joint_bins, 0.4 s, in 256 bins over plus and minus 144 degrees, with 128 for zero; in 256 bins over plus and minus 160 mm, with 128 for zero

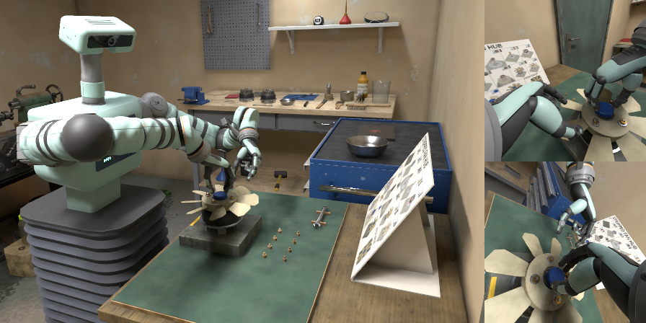R joints 102 51 -85 121 83 -63 76, 431 2 160, 0 0 -100, 71 70 0, 27, tips 13 19 105, 21 60 106, 5 58 105. L joints 45 46 -22 116 99 -81 69, 466 80 175, -26 -59 -76, -92 40 0, 31, tips 13 -9 105, 13 -69 105, 5 -36 63. Torso joints 247. Base. Camera 885 -912 583, -37 87 -32, 93 37 -4

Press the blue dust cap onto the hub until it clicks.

128 128 128 128 128 128 128 49 128 129 128 127 126 128 128 127 128 128 128 128 128 128 128 128 99 128 128 128 128 128 128 128 128 128 128 128 128 128
